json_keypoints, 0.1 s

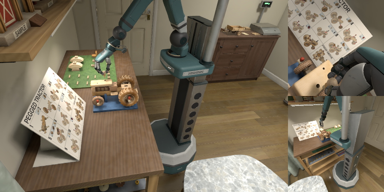R 555 57 1052, -2 -3 -100, 99 12 -3, 13, tips 15 31 124, 24 59 125, 6 60 126. Base. Camera 649 990 1560, -28 -75 -59, -95 32 4
{"arm": {"points": [557.8, 60.5, 1171.6, 538.5, 54.6, 1052.1, 571.5, 58.7, 1051.2], "thumb": [14.8, 31.5, 124.0], "index": [24.3, 59.1, 125.1], "middle": [5.7, 60.2, 125.8]}, "base": [0.0, 0.0, 0.000]}

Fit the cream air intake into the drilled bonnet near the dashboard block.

{"arm": {"points": [558.5, 67.0, 1162.5, 546.0, 62.8, 1042.8, 565.9, 65.4, 1042.3], "thumb": [15.4, 50.2, 117.3], "index": [22.5, 50.8, 122.2], "middle": [5.4, 49.1, 120.8]}, "base": [-0.1, 0.0, 0.000]}
